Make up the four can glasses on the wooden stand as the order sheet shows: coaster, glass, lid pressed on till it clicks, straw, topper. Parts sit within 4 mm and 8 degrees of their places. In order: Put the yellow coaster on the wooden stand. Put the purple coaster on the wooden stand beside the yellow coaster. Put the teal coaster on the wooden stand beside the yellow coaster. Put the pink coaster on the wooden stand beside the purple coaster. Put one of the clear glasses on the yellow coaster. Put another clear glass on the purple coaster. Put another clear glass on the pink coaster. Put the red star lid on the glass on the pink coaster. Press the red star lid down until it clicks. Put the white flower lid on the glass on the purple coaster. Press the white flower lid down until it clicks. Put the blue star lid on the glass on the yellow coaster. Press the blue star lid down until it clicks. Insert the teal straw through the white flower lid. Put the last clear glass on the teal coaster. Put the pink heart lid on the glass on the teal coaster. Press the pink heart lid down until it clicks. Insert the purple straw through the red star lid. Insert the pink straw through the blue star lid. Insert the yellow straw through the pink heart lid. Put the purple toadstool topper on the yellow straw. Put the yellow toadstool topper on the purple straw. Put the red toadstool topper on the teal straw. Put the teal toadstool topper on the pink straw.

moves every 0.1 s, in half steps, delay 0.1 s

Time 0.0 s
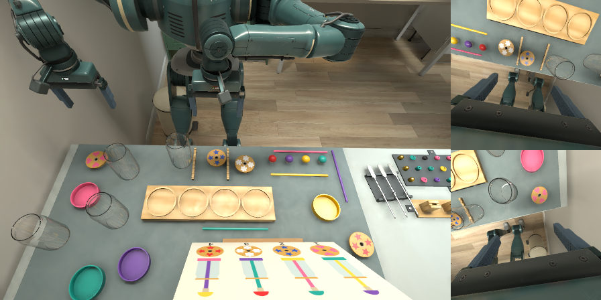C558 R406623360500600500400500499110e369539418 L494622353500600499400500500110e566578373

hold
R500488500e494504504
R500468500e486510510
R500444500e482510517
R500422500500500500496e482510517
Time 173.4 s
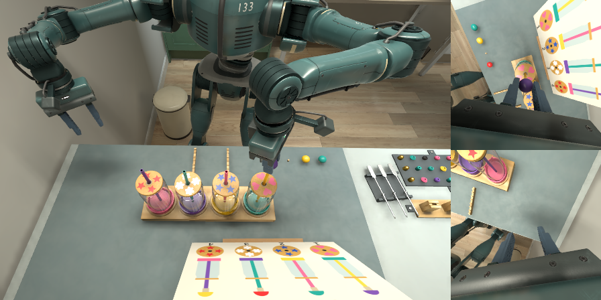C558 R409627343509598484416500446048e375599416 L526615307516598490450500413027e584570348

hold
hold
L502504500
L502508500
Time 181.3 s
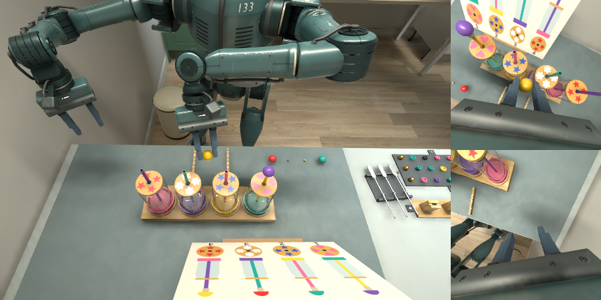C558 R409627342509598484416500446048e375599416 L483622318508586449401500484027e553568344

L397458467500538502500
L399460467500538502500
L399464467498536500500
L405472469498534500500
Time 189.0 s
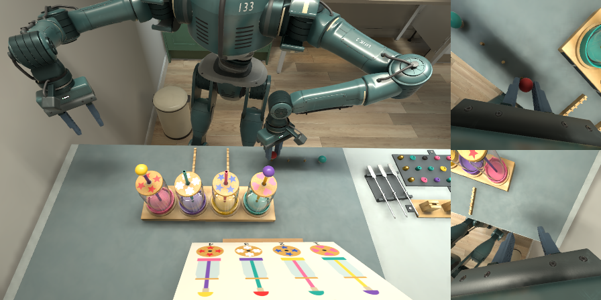C558 R409627343510598484416500446048e375599416 L541667346508598484413499450027e609593359

L433434458
L427438456
L427438456
L429438456e431466468
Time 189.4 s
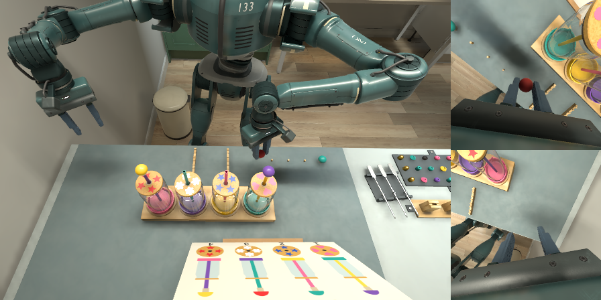C558 R409627342509598484416500446048e375599416 L526653338509598485413500450027e598587351

L429438454e433464474
L427438454e431464478
L427440456e425472480
L427438456
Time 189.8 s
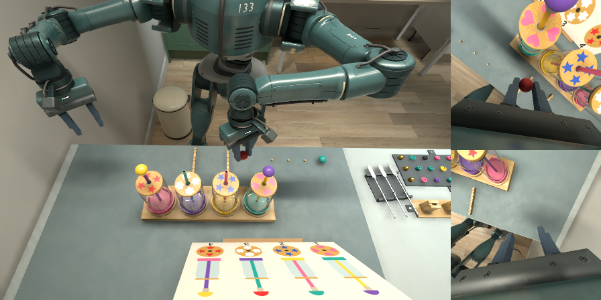C558 R409627342509598484416500446048e375599416 L509638327509598485413500450027e579578344

L429440456
L427438454
L429438454498500500500
L427438454
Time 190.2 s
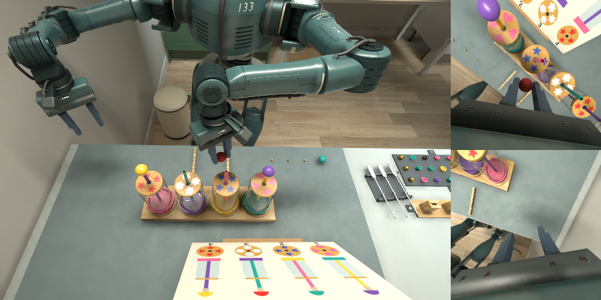C558 R409627342509598484416500446048e375599416 L493625318509598485413500450027e563573342

L429440456
L429444456
L433454458
L453488471
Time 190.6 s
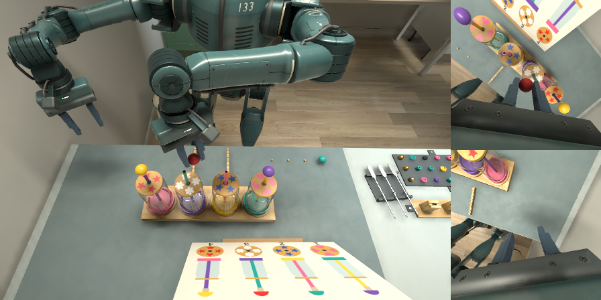C558 R409627343509598484416500446048e375599416 L478613309509599485413500450027e543569345

L480520487
L498524494
hold
hold
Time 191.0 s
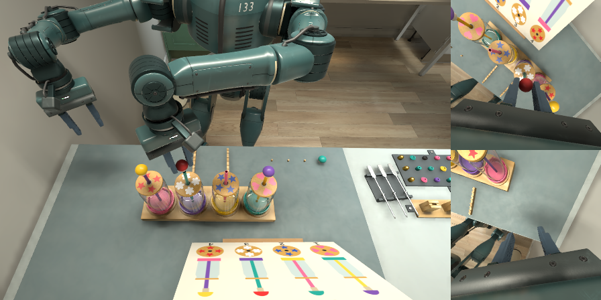C558 R409627342510598484416500446048e375599416 L475616308509598484413500450027e540571345

hold
L500504500
L502508500
L502514500
L502516500
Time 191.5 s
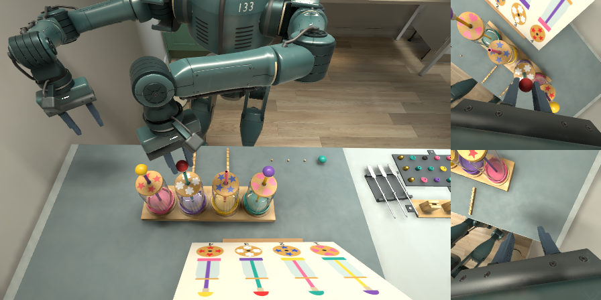C558 R409627343510598484416500446048e375599416 L476617308509598484413500450027e540571345

L500520500
L500520500
L500520500
L500518500
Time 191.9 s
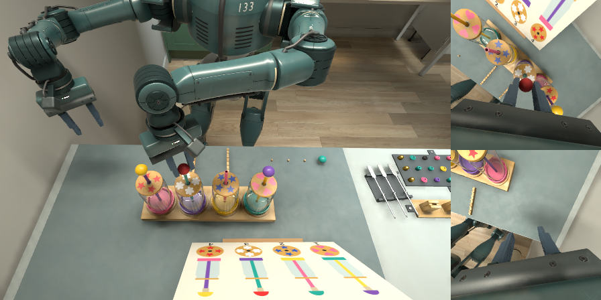C558 R409627343510598484416500446048e375599416 L476621308509598484413500450027e541573344

hold
hold
hold
L500502500500500500514
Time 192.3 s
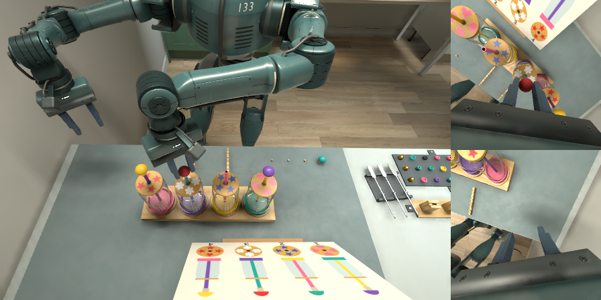C558 R409627343510598484416500446048e375599416 L476623308509598484413500450027e541574344

hold
hold
hold
hold
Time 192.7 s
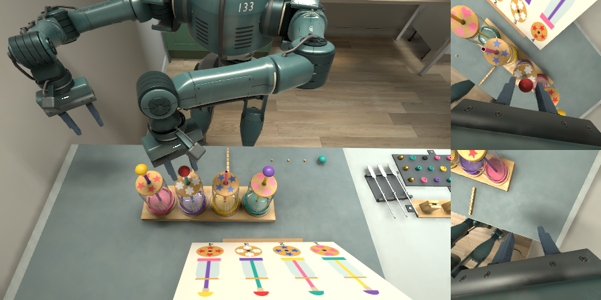C558 R409627343510598484416500446048e375599416 L476623308509598484413500450041e541574344

hold
L500476502
L506452504500498500500
L530436511498490496500
L559440518498480494500
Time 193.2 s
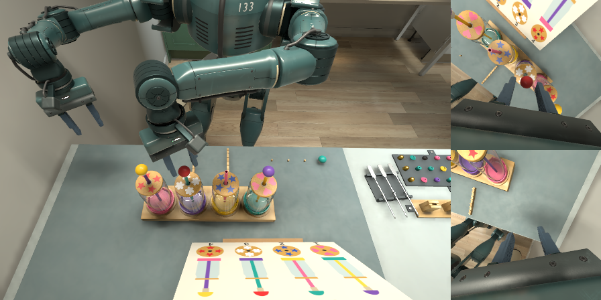C558 R409627343510598484416500446048e375599416 L478615309510598484415500448041e543570345

L583470528498474494500
L597506533498468492500
L603528535498466490500e588494499
L603534537496466490500e586482510
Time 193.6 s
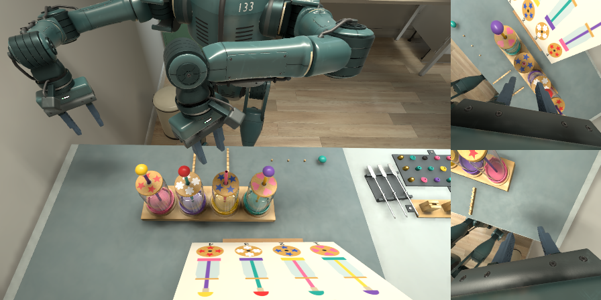C558 R409627342510598484416500446048e375599416 L498613315519597485428503430041e560566344

L601536539498468490500e582484514
L601536537498466490503
L601536537498466490500
L601536537498466492500
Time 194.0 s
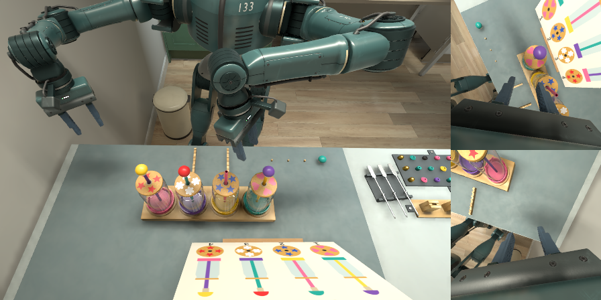C558 R409627343510598484416500446048e375599416 L516620322527595487445504417044e573565346

L601536537498466492500
L601536537498466490500
L601536537498468490500
L599536539498468490500e573518534
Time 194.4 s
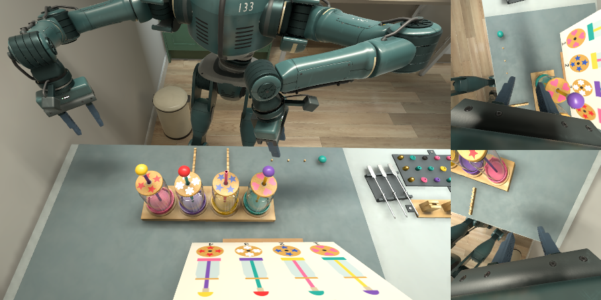C558 R409627342510598484416500446048e375599416 L541628330536593493470504405044e594569352

L599536539498466490500e569518538
L599536537498466490500
L599536537498468492500
L599536539496468492500
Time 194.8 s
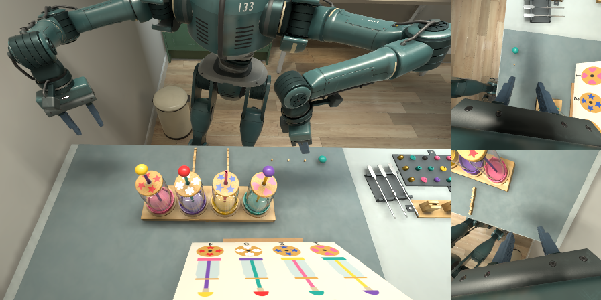C558 R409628342510598484416500446048e375599416 L562636338543590501494503400044e610575362

L595542539496468490500
L589550535498470490503
L579564530498474492500
L567578526498478494500
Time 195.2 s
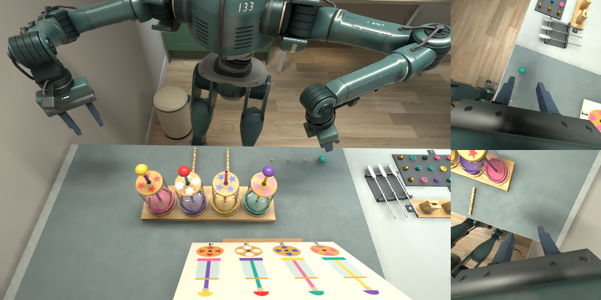C558 R409627343510598484416500446048e375599416 L582647345547588508517500401047e622584374

L549590519498484494500e517524520
L530594511500490496500
L514578506
L504554502e498522492
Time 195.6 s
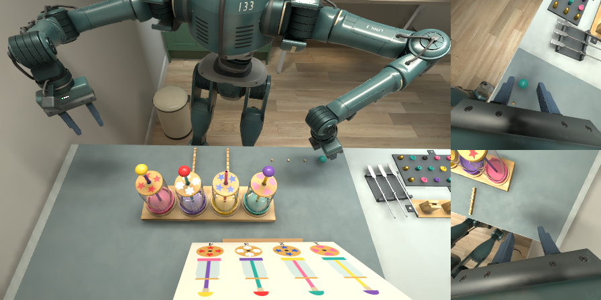C558 R409627343510598484416500446048e375599416 L589664348549586512525500403047e624588376

L500526500
L500510500
hold
hold
L500518500498498500496
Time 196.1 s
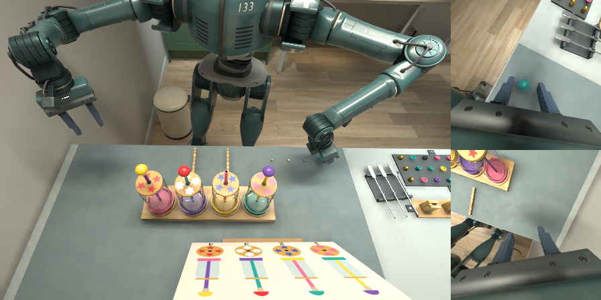C558 R409627343510598484416500446048e375599416 L589670348549587512525499403047e623591375

L500534500498498500491
L500538500500500500500
L500530500
L500516502
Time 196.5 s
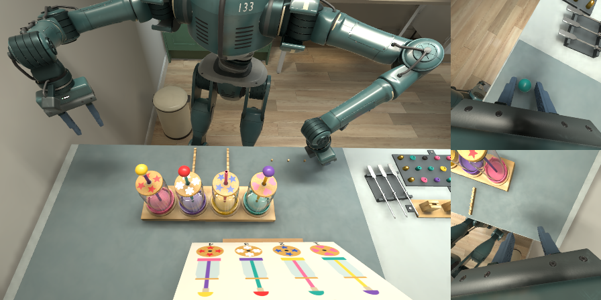C558 R409627342510598484416500446048e375599416 L589675348549587512526499403038e622592373

L500506502
hold
L500500500500500500478
hold
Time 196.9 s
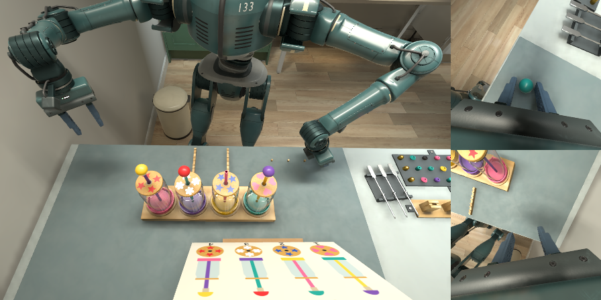C558 R409627343510598484416500446048e375599416 L589678348549587512525499403037e621593372

hold
hold
hold
hold
L500476498
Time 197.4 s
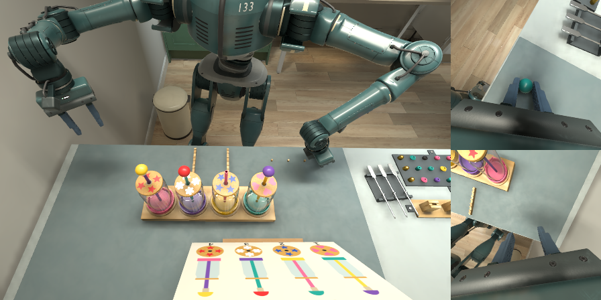C558 R409627343510598484416500446048e375599416 L589677348549587512525499403027e621593372

L498448498
L494422498500502500500
L490404494
L480396489500506500500
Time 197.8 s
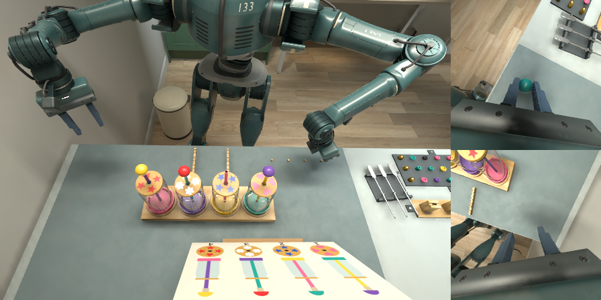C558 R409627343510598484416500446048e375599416 L589665348548587511524499403027e624591375

L468398485502508498500
L455404479502512498500
L443412472500514498500
L431422466500518500500e446440446
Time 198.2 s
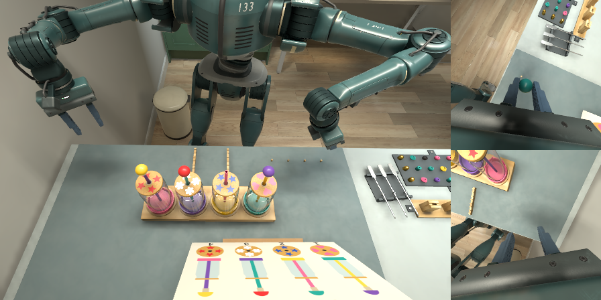C558 R409627343510598484416500446048e375599416 L581644344549587508518498402027e622585374

L423432462502520500500e430420442
L417440458500522498500e422418446
L411450457500522500500e415428450
L409456457500524500500e411436459
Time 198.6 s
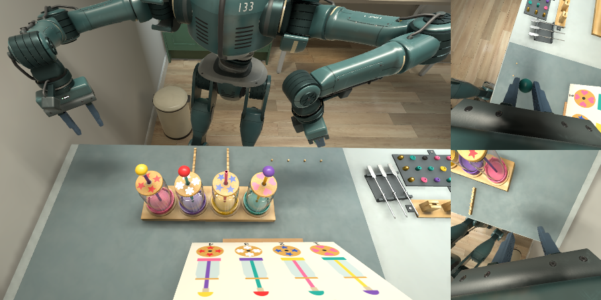C558 R409627343509598484416500446048e375599416 L564630336551586500503499400027e609571362

L407458455500524500500e409440467
L407458455498524500500e411454473
L407458455498524500500e415466476
L409460455500524500500e412462487
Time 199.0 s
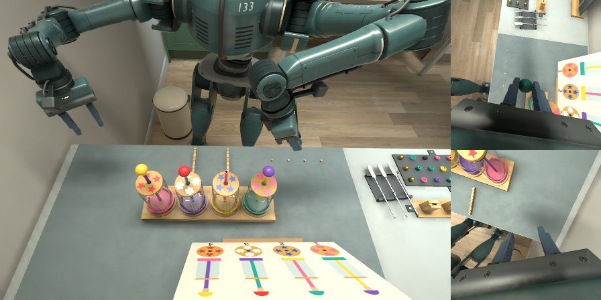C558 R409627343509598484416500446048e375599416 L541619326550586490483499401027e585557353

L409458455500524500500e410464493
L407458455498524500500e414476492
L407458455498524500500
L407460455500524500500
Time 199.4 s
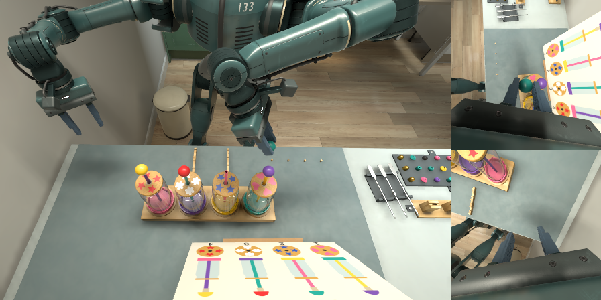C558 R409627343509598484416500446048e375599416 L524611318549586483468499405027e570552352

L409466457500524500500
L417496460498522500500
L429528464498520500500
L457546477498512500500
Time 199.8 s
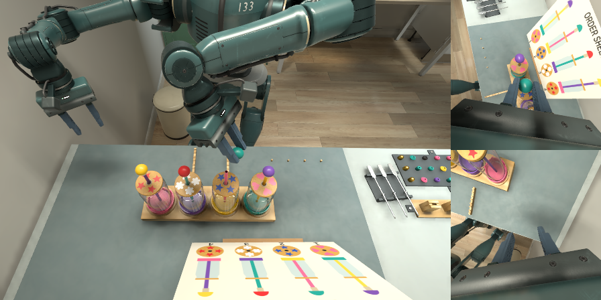C558 R409627343509598484416500446048e375599416 L505608309546586475453499412027e552553351

L484548490
L500530498
hold
hold
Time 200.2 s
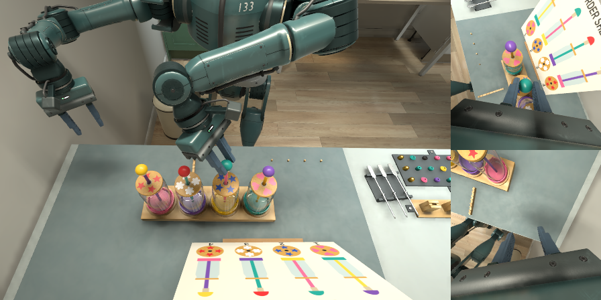C558 R409627342510598484416500446048e375599416 L501615307544585473450499413027e547558349

hold
L500504500
L502510502
L502514502
L500516500500502500500
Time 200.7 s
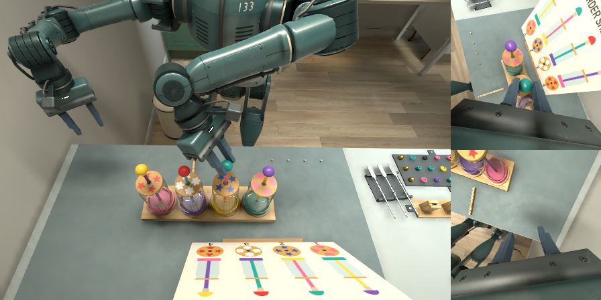C558 R409627343510598484416500446048e375599416 L501616308544585473450499413027e547558349

L500518500
L500520500500500500500
L500520500
L500520500
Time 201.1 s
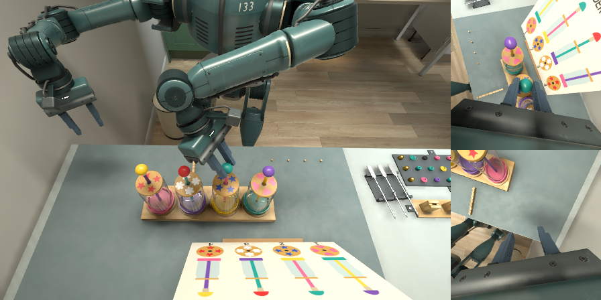C558 R409627343510598484416500446048e375599416 L501620308544585473449499414027e547560348

L500512500
hold
hold
L500500500500500500514
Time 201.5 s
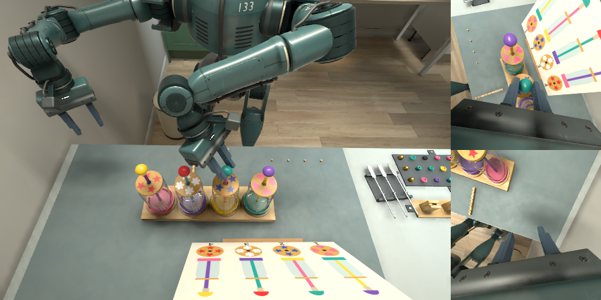C558 R409627343510598484416500446048e375599416 L501622308544585473449499414027e547561347

hold
hold
hold
L500500500
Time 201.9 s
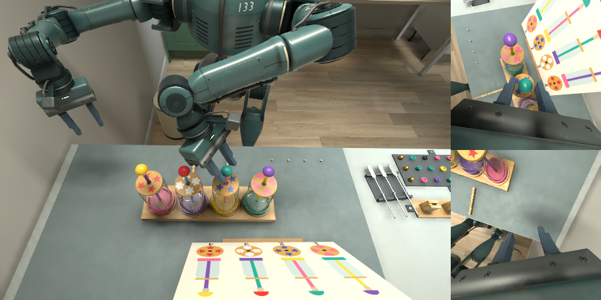C558 R409627343510598484416500446048e375599416 L501622308544585473449499414041e547561347

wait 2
L502478500
L510456498500500500513
L532444491
L556442486500500500521e548466513
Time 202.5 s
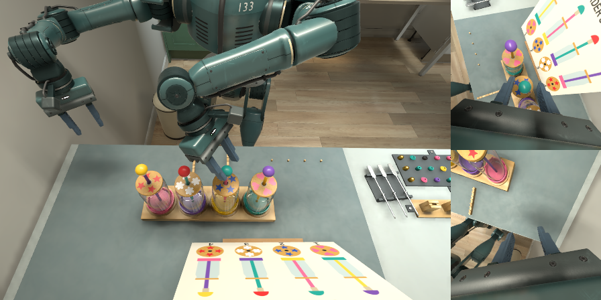C558 R409627343510598484416500446048e375599416 L504615307544585473449499414054e550557348

L572446482
L576452482500500500517
L576458482
L578456482500500500517
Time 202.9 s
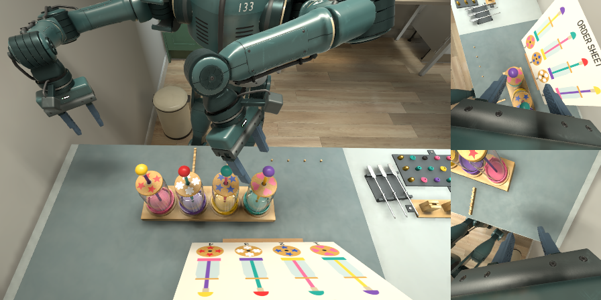C558 R409627343510598484416500446048e375599416 L518605303544585473449498414079e560553351

L578456482
L576456482500500500516
L574458482
L572460482500498498508
